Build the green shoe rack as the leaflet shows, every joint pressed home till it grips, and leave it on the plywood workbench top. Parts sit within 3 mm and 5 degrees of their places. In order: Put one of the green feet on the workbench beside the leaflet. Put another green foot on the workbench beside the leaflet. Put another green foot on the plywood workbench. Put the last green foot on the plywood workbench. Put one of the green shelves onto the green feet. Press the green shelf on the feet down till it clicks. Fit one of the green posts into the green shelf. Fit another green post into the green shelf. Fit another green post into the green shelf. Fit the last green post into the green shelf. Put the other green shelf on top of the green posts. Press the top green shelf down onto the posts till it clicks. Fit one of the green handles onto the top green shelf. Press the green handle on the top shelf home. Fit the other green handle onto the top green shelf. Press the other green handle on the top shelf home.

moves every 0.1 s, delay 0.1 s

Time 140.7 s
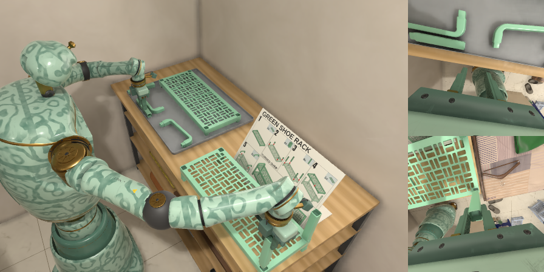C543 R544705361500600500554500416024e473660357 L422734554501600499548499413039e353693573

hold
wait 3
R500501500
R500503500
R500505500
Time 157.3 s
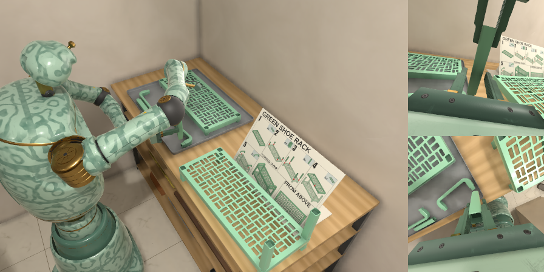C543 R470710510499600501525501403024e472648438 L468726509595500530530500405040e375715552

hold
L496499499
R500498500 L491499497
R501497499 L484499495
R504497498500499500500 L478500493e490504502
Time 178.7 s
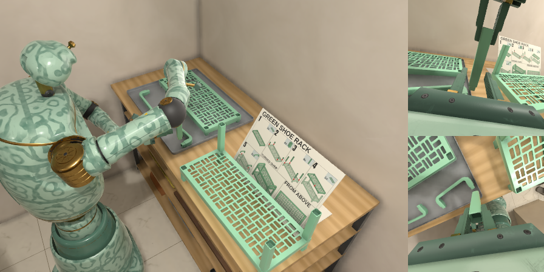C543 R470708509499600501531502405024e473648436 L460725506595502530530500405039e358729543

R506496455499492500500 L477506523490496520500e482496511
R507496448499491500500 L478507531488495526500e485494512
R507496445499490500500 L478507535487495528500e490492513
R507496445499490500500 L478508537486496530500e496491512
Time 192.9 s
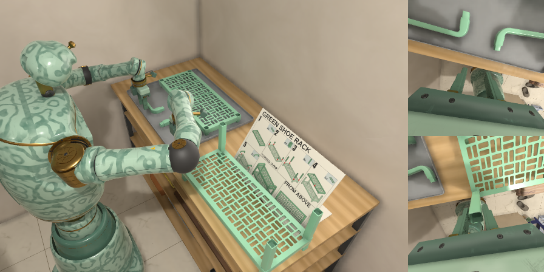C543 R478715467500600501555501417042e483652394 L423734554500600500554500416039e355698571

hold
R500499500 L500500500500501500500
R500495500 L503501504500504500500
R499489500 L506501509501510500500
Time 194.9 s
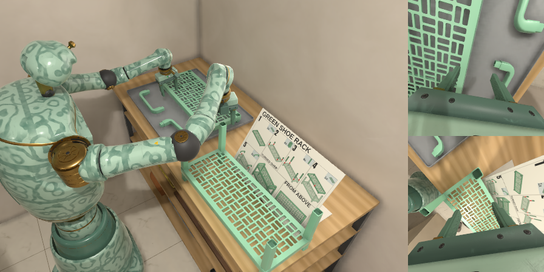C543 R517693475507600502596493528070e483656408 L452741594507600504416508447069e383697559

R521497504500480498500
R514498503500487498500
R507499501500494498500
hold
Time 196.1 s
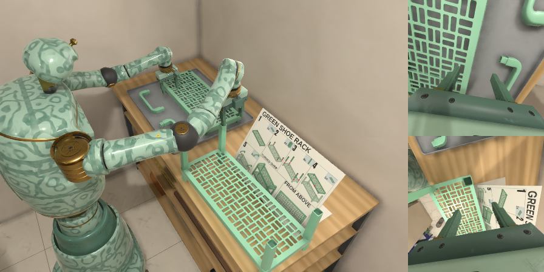C543 R525692482509600504585491552070e482658420 L452741600508600504415509447069e383697564

B515525500
B517528500
B518530499
B519531500
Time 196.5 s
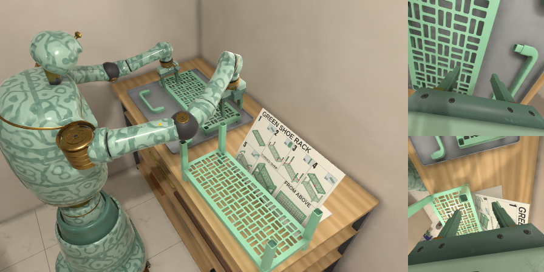C543 R525692495508600504585491552070e482658432 L452741613508600504415509447069e383697576

B520533500
B521534500
B521534500
B521533500
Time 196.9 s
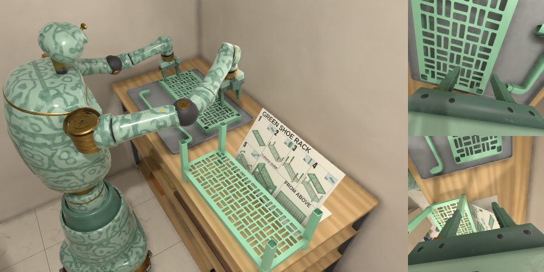C543 R525692512508600504585491552070e482658449 L452741629508600504415509447069e383697593

B520532500
R500499499 B519531500
B518529500
B516526499
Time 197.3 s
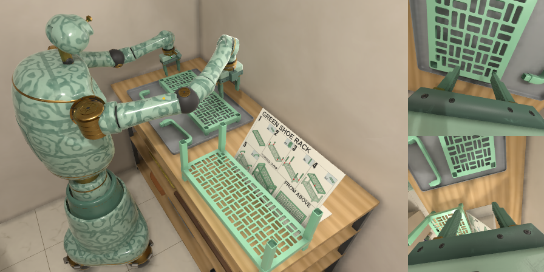C543 R525692528508600504585491552070e482658465 L452741645508600504415509447069e383697609

B514523499
B513520500
B510517500
B508513500
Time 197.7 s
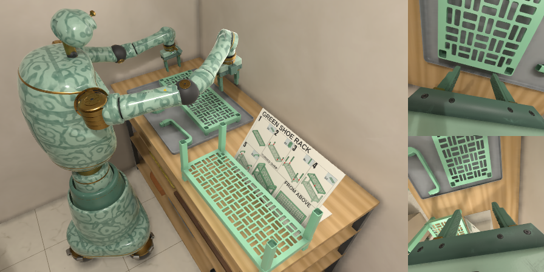C543 R525692539509600504585491552070e482658477 L452741656508600504415509448069e383697621

B505508500
B502504500
hold
hold
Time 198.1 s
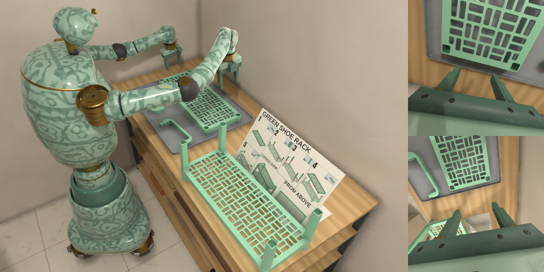C543 R525692542508600504585491552070e482658482 L452741660508600504415509448069e383697626

hold
R500507500 L499505500
R499516500 L499511500
R499531500 L498514501
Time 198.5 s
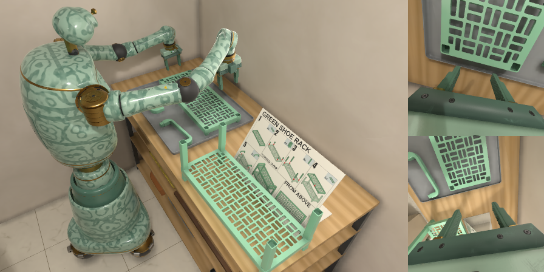C543 R525695542508600504585491552070e482658481 L451743660508600504415509448069e383697626

R500543500 L499513501501499500500
R500551500 L499507500
R499554500 L499502500500500500500
R499555500501500501500
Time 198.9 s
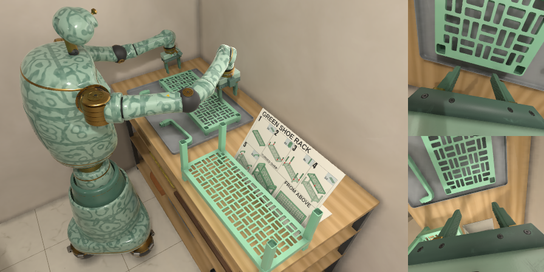C543 R525714543508600504585491552070e482668480 L451747660507600505416509447069e382699625

R499555500
R499552500
R499547500
R499535500
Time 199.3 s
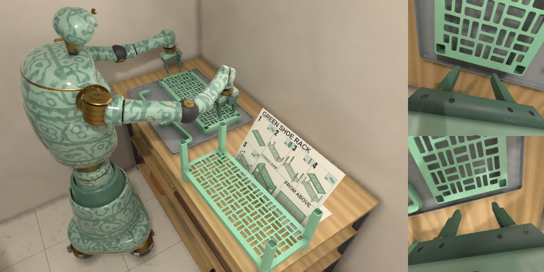C543 R525737543507600504585492552070e481681479 L451747660507600505416509447069e382699625

R499522500
R500509500
R500502500
hold
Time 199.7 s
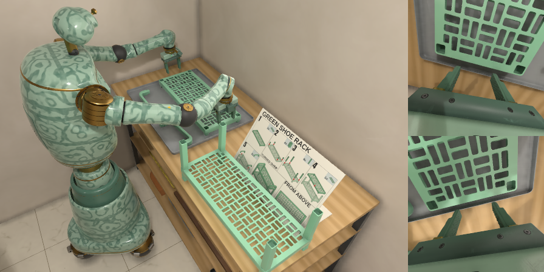C543 R525746543507600504585491552070e479686481 L451747660507600505416509447069e382699625

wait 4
R499502499 L500501499
R498504499 L500504499
R498507498 L499507498
R498509498 L499509498500500499500
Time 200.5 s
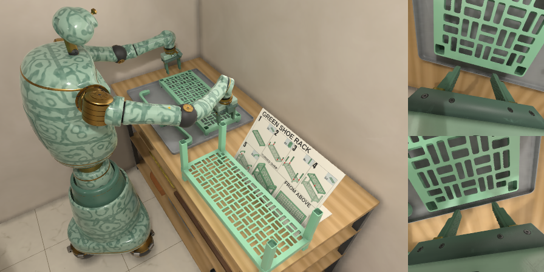C543 R524747543508600504585491552070e479687480 L451749660507600505416509447069e383699625

R498511499 L499511498
R498512499 L499512498
R498513500 L500513498
R499512500 L500513499
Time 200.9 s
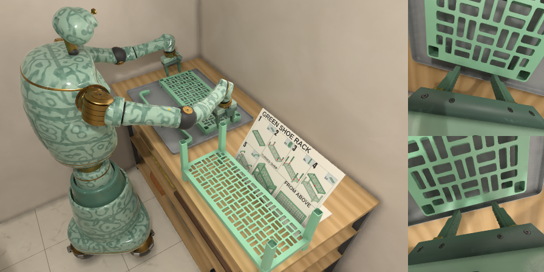C543 R524752542507600504585491552070e479689480 L451754659508600505416509447069e382701624

R499509501 L500510499
R499507501 L500506499
L500502500
L500500500
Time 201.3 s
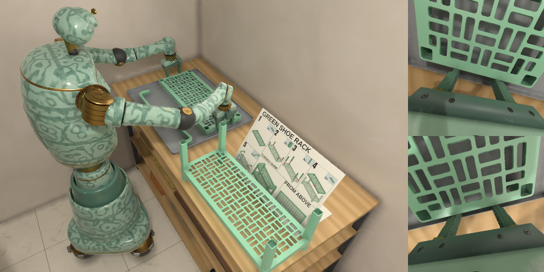C543 R524756542507600504585491552070e478691481 L451758659508600505416509447069e382702623

hold
hold
R500499500 L499498499
R499499502 L500498497
R497499505 L502499495
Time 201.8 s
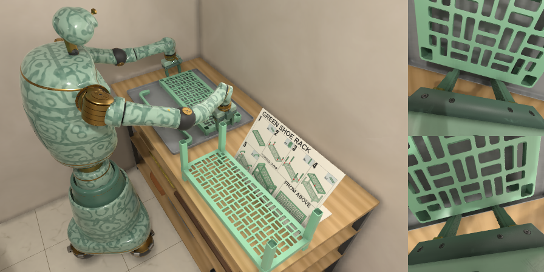C543 R524756543508600504585491552070e478692481 L451757659508600505416509447069e382702623

R495499507 L504501493499500500500
R494499509 L505501492
R493500510 L506501491
R491499509502501500500 L507501490
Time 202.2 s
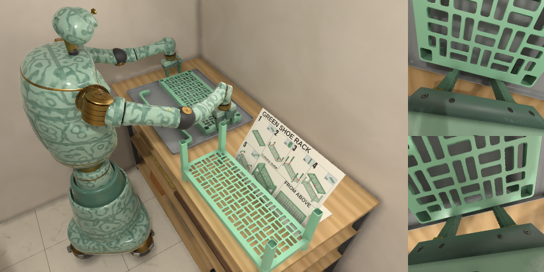C543 R524756543508600503585491552070e477691482 L451757658507600505415509448069e382702623

hold
hold
R493500511
hold
R494499512 L508500491
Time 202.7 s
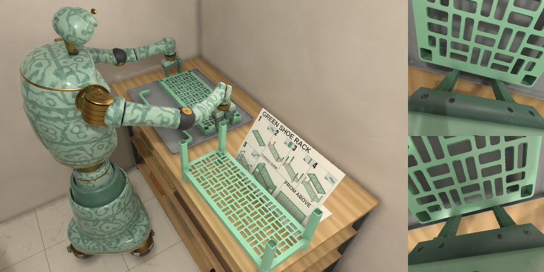C543 R523756542509600503585491552070e477692482 L451757658507600505415509448069e382702623

R494498512 L508498491
R493495511 L508495490
R493489510 L507490490
R493483510 L507484489
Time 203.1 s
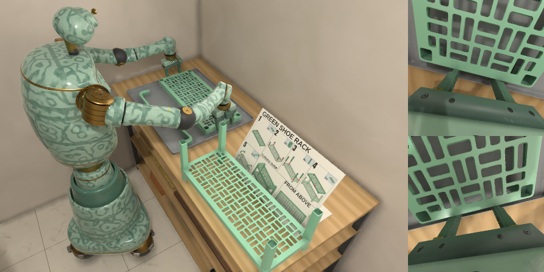C543 R524755542509600503585491552070e478691482 L451756658507600506415509448069e382702623

R493477509 L506478489
R492471508 L505472488
R492465507502500501500 L505466487
R493462506 L504463487
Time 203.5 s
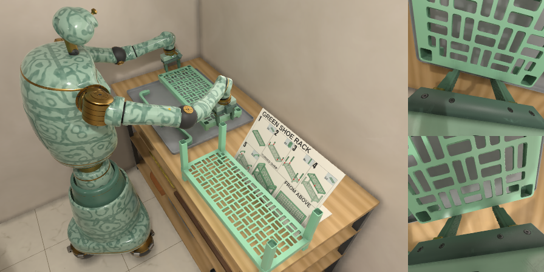C543 R523745542509600503585491552070e479688479 L451747658507600506415509448069e381701624

R493461506 L504461487
R493461505 L504461487
R492460505 L504461486
R493459504502500502500 L503460486
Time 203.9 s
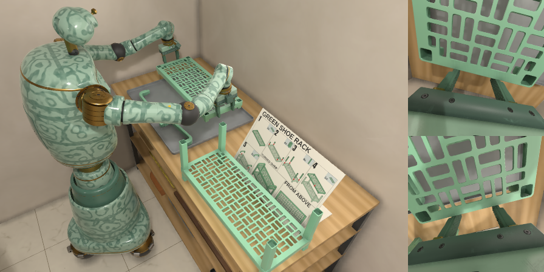C543 R523730540510599503584490553070e481681476 L450731656507600506415509447069e381697627

R493459504 L503460487498499498500
R493460504 L503460487e499474511
R493460504 L503460487e496467514
R493460504 L502460487e495464513
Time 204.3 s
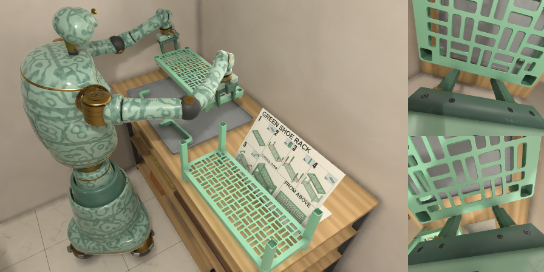C543 R523713539509600504584490553070e483673474 L449714654507600506416509447069e381689630

R493460503 L502461487e496463511
R493460503501500501500 L502461487e497463508
R493461502 L501461487498499499500e498465505
R493462501 L500461486e497465503
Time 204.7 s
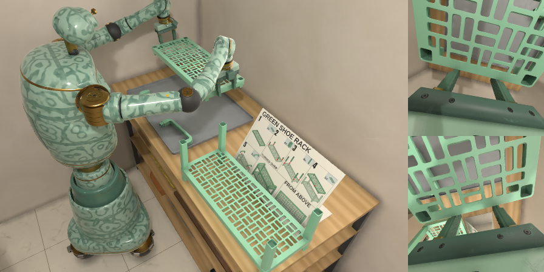C543 R523697537509599504584490554070e483663474 L448698652507600506416509446069e378673636

R491468496 L499467481
R489474491 L497473476
R486483483 L494483469e488481504
R485490478 L492490463
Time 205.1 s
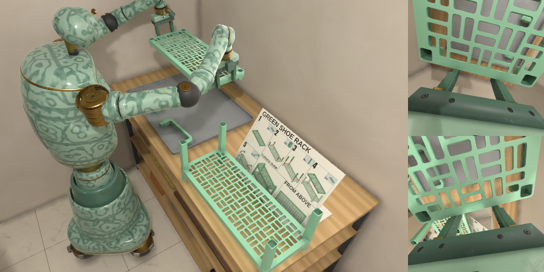C543 R521685532509599504584490554070e483656471 L446686647507600506416509446069e376661637

R484495477 L491495462
R485498480 L492497465
R487499487 L495498473
R490499494 L498499480498500499500
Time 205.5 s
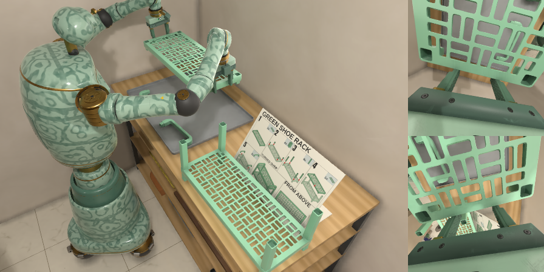C543 R517683521510599504583490554070e483655458 L441684635507600506417509446069e370657639

R492499500 L500499486
R494499504501501502500
hold
hold
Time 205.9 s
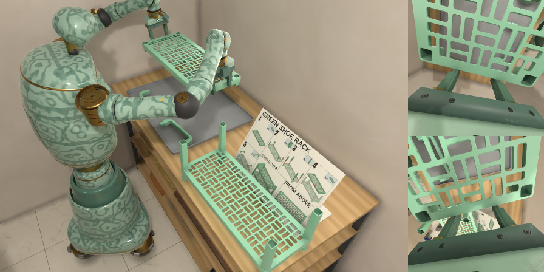C543 R516683518509599504583490555070e482655454 L440684633507600506417509445069e369656640

R493500506 L504499493
R492499507 L505499491
R492499509 L505499490
R492499510 L505498488
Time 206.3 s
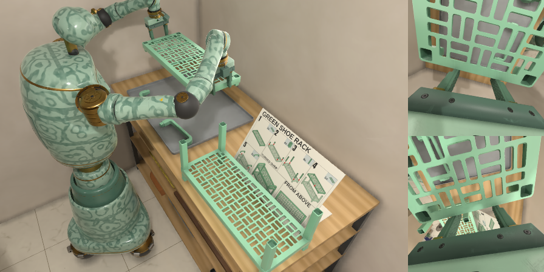C543 R516683518509599504583490554070e482655454 L441685633507600506416509446069e369656640

hold
R491499510 L506498487
hold
hold
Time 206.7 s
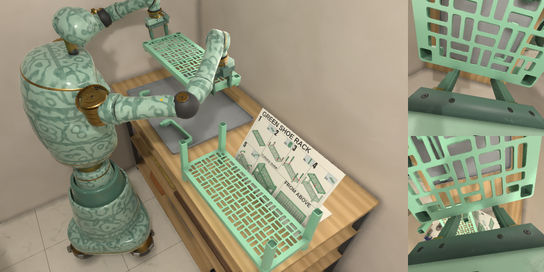C543 R516684518510599504583490554070e482655454 L441684633507600506416509446069e370656640

hold
R491498511 L504498487
B499499500
B498498500
B497497500
B496496500
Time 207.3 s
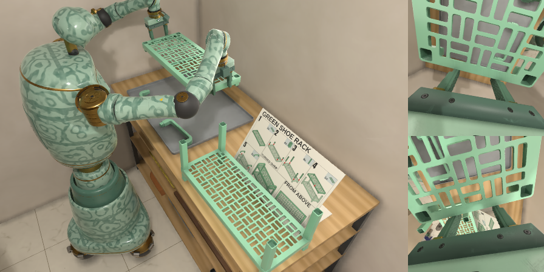C543 R516683518510599504583490554070e482654454 L440684632507600506417509446069e369656639

B495495500
B494494500
B494494500
B493493500
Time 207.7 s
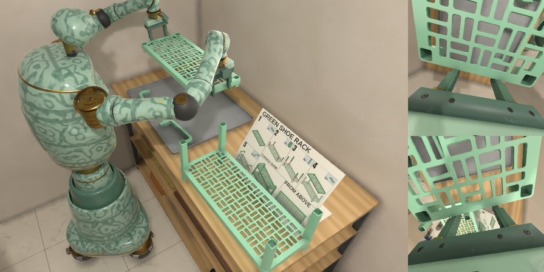C543 R515683515510599504583490554070e482654451 L440684629507600506417509446069e369656636

B493493500
B493493500
B493492500
B493492500
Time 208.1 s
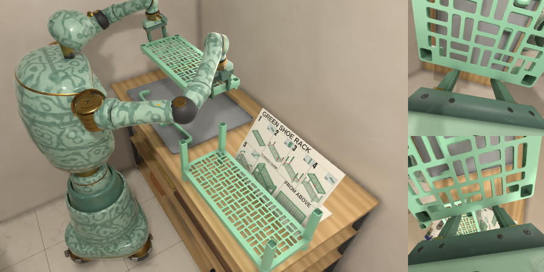C543 R514683511510599504583490554070e481654447 L439684625507600506417509446069e368656632

B493493500
B493494500
B494494500
B495495500
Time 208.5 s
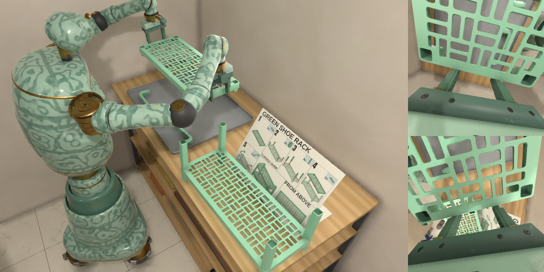C543 R513683507510599504583490554070e480654443 L438684621507600506417509446069e367656628

L506499487 B496496500
B497497500
B498498500
hold
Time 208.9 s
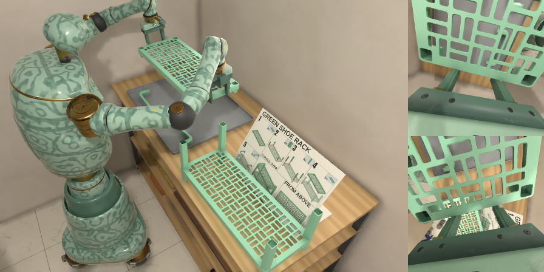C543 R513683504510599504583490554070e479654440 L437685618507600506417509446069e366656625

B499499500
hold
B498498500
B497496500
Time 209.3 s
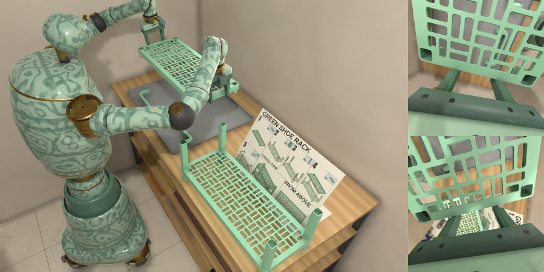C543 R513683504510599504583490554070e479654440 L437685618507600506417509446069e366656625

B496495500
B495495500
B494495500
B493494500
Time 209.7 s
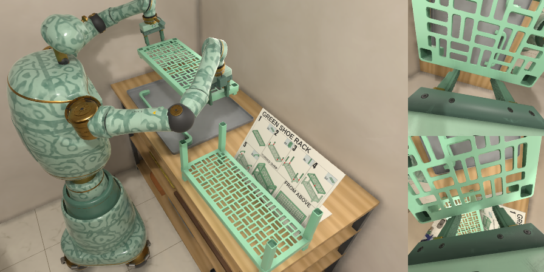C543 R512684501510599504583490554070e479654437 L437685615507600506417509446069e366656622

B493493500
B493492500
B493492500
B493493500
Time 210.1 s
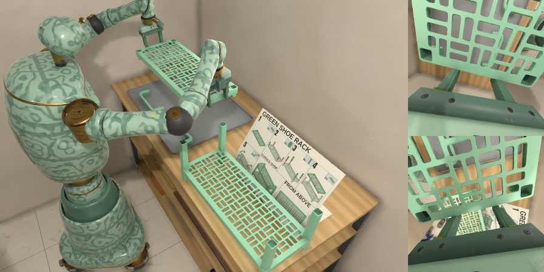C543 R511683497510599504583490554070e478654433 L436684611507600506417509446069e365656618

B493493500
B493493500
B493494500
B494495500
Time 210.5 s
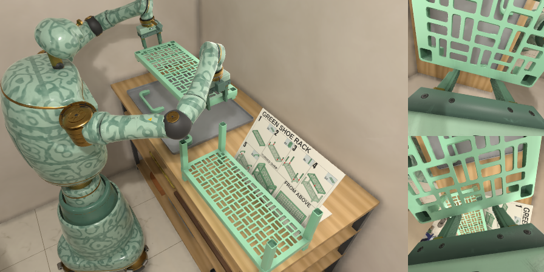C543 R510683493510599504583490554070e477654429 L435685607507600506417509446069e364656614

B496495500
B497496500
B497497500
hold
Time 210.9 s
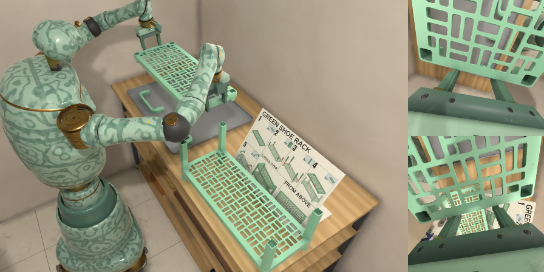C543 R510683490510599504583490554070e476654426 L434685604507600506417509446069e363656611

R490498511 B499499500
B498498500
B497497500
B495495500
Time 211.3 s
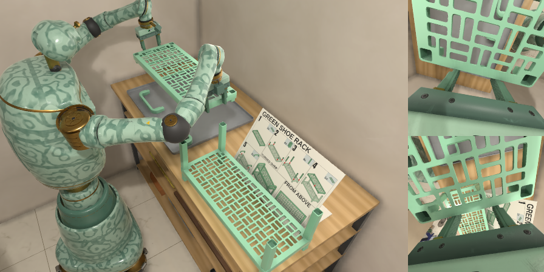C543 R509683489510599503583490555070e476654425 L434685604507600506417509446069e363656610

B495495500
B496496500
hold
hold
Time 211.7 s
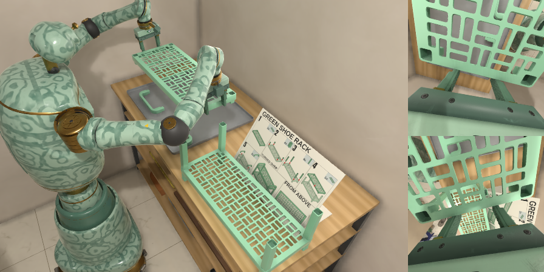C543 R509683486510599504583490554070e475654423 L433684600507600506417509446069e362656608

B500498500
B500496500
B500494500
B500493500
